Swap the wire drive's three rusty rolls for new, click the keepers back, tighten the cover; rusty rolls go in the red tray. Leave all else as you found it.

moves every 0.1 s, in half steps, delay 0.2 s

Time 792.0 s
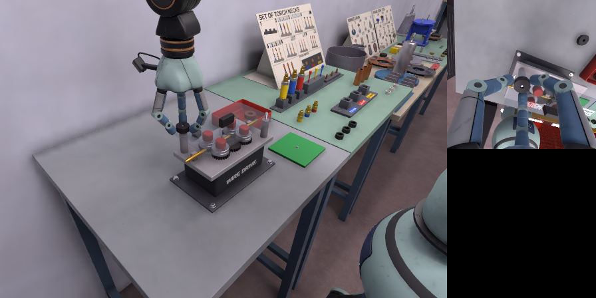C536 R481575376500600500572500570032t500475646i520513646m481513646e551468347

R500500500500386500500
R500500500502386501500i501500500
R500500500502386501500i501500500m499499500
R500500500501384498500
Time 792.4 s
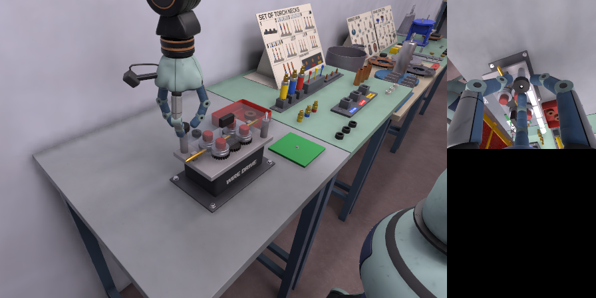C536 R481575376500600500492500600035t500475646i521513646m478514646e551468348

R500500500501386498500
R500502500500384500500
R500500500500384500500
R500500500502384501500
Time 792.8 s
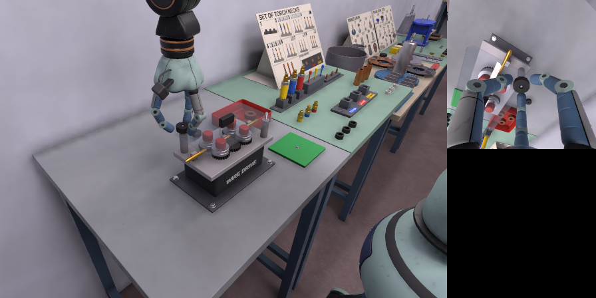C536 R481575376500600500418500558035t500474646i522513646m478513646e551469348

R500500500502384501500
R500500500501384498500
R500500500501386498500
R500500500500386500500
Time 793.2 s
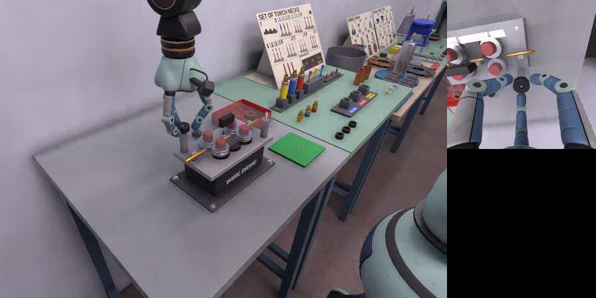C536 R481575376499600500403500474035t500474646i522513646m478513646e552468347

R500500500500384500500
R500500500502386501500
R500500500502394501500
R500500500500434500500
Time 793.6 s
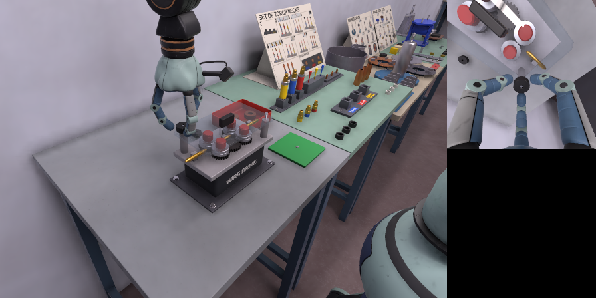C536 R481575376500600500458500409035t500474646i522513646m478513646e551469348

R500500500500478500500
hold
hold
Rt500504500i496498500m504498500
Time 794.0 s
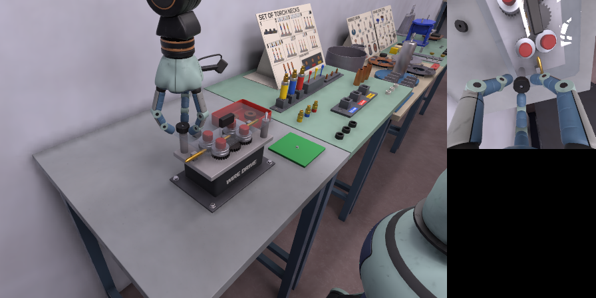C536 R481575376500600500498500400035t500474646i522513646m478513646e551469348

R500500500500502500500
R500500500500506500500t500504500m504498500
R500500500500514500500t500504500i496498500m504498500
R500500500500550500500t500504500i496498500m504498500
R500500500500586500500t500501500i500499500m501499500
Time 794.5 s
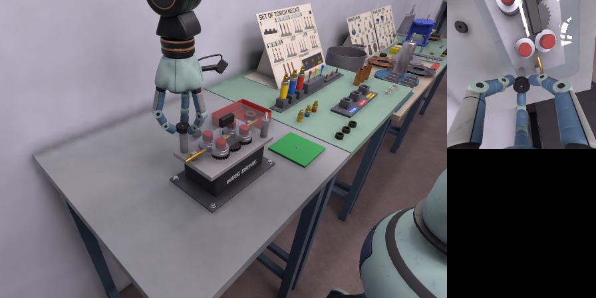C536 R481575376500600500495500400028t500478646i519511646m481511647e552468348

R500500500498600499500t500510495i487493493m513491493
R501500498498602499500t500520489i475486483m525484483
R500500500500604500500t500526484i468482476m532480475
R500498500500604500500t500525485i470482477
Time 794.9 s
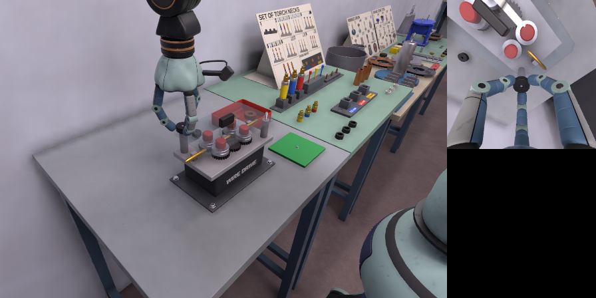C536 R481575376500600500444500417025t500480646i518510646m483511647e551469348

R501498498499604502500i470482478m530480477
R501498498499604502500m529480477
R500498500498606499500i471482478
R500498500498604499500
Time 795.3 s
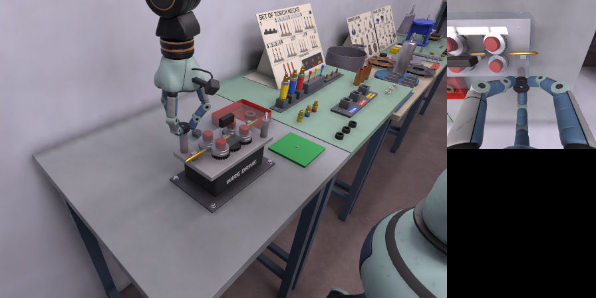C536 R481576376500600500402500481022t500481645i516510645m484511646e551468347

R501496498500604500500
R501496498499604502500
R501498498499606502500
R501498498500602500500
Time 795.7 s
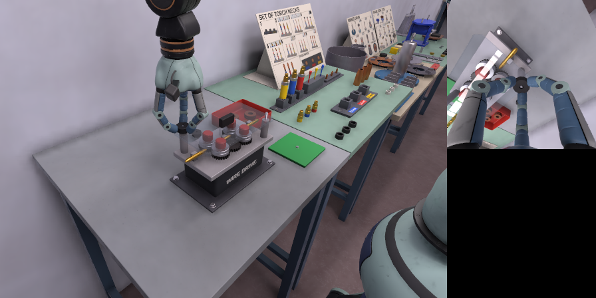C536 R481576376500600500418500557022t500481645i516510645m484511646e551469347

R500496500500584500500
R500496500499564502500
R501496498499556502500t500522488i473483481m526480480
R501496498500554500500t500517491i479487487m520483486
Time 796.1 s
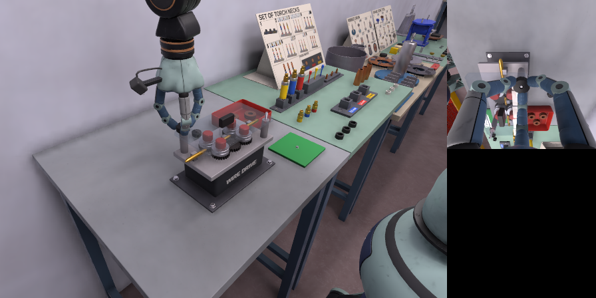C536 R481576376500600501476500597022t500481645i516510645m484511646e551469347

R498498499500554500500t500518491i477486486m521482485
R498498499500554500500t500521488i474485482m524480481
R498498499499554502500t500524486i471484479m527478478
R498498499499554502500t500525485i469484477m528477477
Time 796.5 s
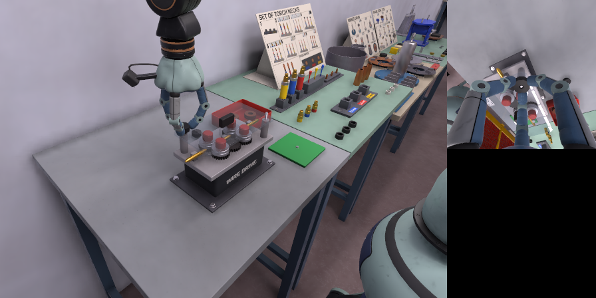C536 R481576376500600500518500598022t500481646i517509646m485511646e551469348

R498496499500554500500m527477477
R498496499500552500500i468485477
R497498501500540500500
R497496501500526500500t500525486i466487477m525476478
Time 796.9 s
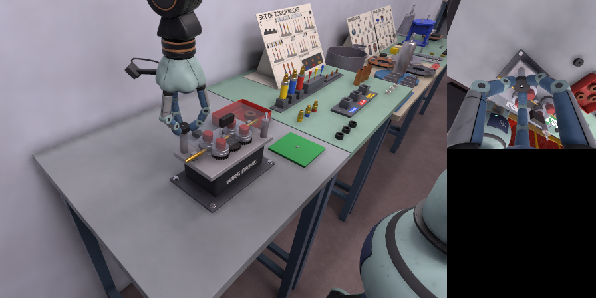C536 R482576376500600500555500583022t500481645i518507646m486511645e551468347

R496496503500520500500
R499500502500496500500i464489477m523476479
hold
hold
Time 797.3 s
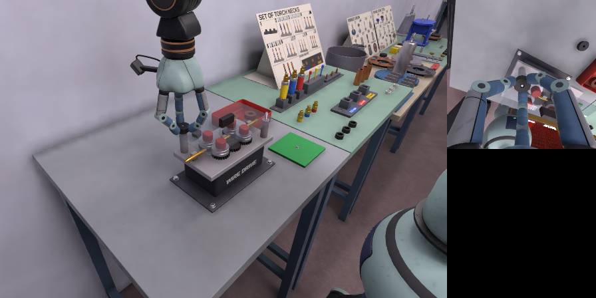C536 R482576375500600500573500568022t500481645i520506646m487510645e551469347

R500500500500500500500
hold
R499500502500498500500t500517492i476490487m518487488
R496498503500490500500t500504499i493498498m504497498
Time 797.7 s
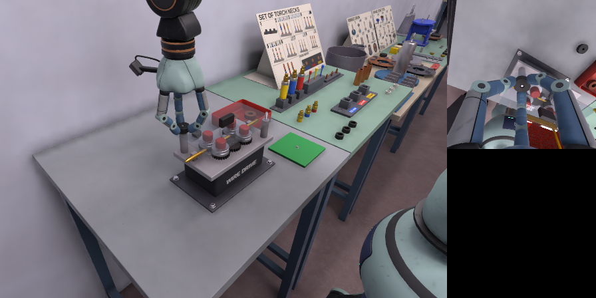C536 R482576375500600500569500573021t500481645i519507646m486508645e551468347

R496496503500484500500t500499500i501501500m499501500
R496498503500484500500t500497500i503502500m498502500
R496500503500490500500t500494500i505503500m494504500
Rt500492500i506504500m493505500
